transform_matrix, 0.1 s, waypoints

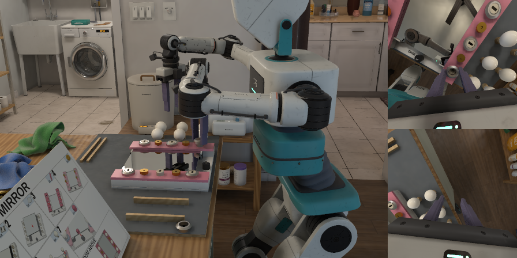R 400 -400 119, 0 0 -100, -69 -72 0, 54. L 313 -136 76, 0 0 -100, 50 -87 0, 41. Base. Camera 430 1302 651, -6 -94 -35, -100 7 -2
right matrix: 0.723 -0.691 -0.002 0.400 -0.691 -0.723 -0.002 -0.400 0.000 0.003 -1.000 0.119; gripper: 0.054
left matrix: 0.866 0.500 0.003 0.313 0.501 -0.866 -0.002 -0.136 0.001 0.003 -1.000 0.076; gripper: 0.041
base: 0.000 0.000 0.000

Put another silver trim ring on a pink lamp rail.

right matrix: 0.727 -0.686 0.000 0.400 -0.686 -0.727 0.000 -0.400 0.001 0.000 -1.000 0.119
left matrix: 0.865 0.502 0.002 0.313 0.502 -0.865 -0.001 -0.136 0.002 0.002 -1.000 0.073; gripper: 0.033
